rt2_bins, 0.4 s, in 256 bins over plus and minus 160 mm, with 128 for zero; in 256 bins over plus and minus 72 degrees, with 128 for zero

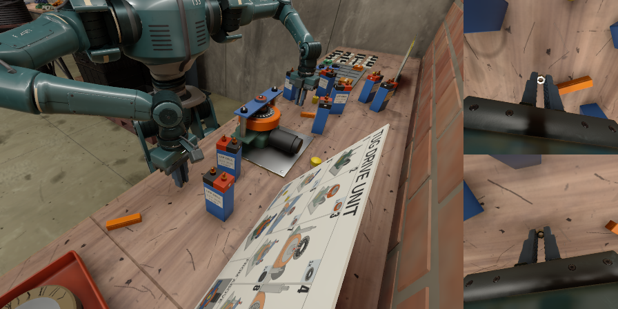R 396 -173 899, 1 0 -100, 38 -93 0, 12. L 272 451 900, 1 0 -100, 99 13 1, 12. Base. Camera 789 -303 1315, -62 46 -64, 59 80 1

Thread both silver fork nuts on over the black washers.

0 126 143 187 128 128 138 255 130 111 187 128 128 126 255 128 128 128
